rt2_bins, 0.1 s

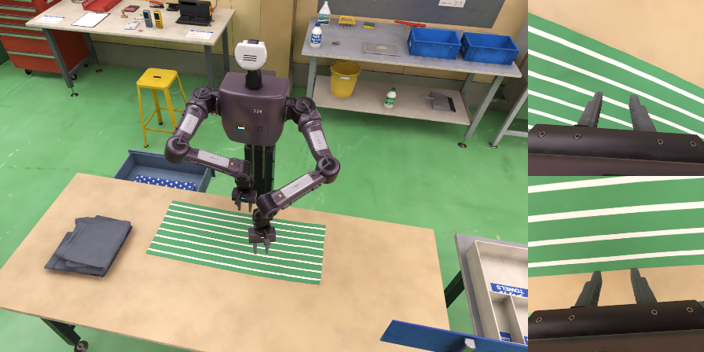R 314 4 859, 0 0 -100, -1 -100 0, 42. L 548 128 884, 17 0 -99, 29 -95 5, 39. Base. Camera 1377 275 2217, -69 -12 -72, -18 98 1

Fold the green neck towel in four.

0 128 128 127 128 128 128 158 134 115 125 128 127 120 164 128 128 128
